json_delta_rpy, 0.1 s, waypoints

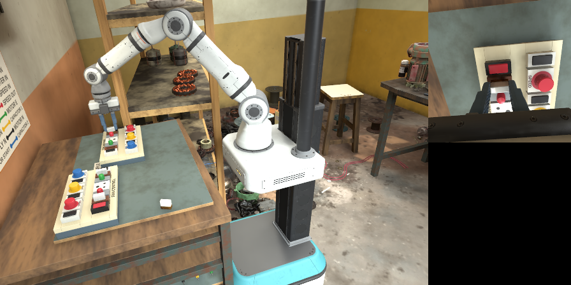R 610 -214 88, 0 0 -100, -100 3 0, 30. Base. Camera 485 962 566, -23 -85 -47, -95 30 -7

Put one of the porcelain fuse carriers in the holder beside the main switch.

{"arm": {"position": {"x": 0.0, "y": 0.1, "z": -21.4}, "rotation": {"roll": 0.0, "pitch": 0.2, "yaw": 0.2}, "grip": 0.18}, "base": {"forward": 0.6, "left": 0.0, "turn_left": 0.0}}
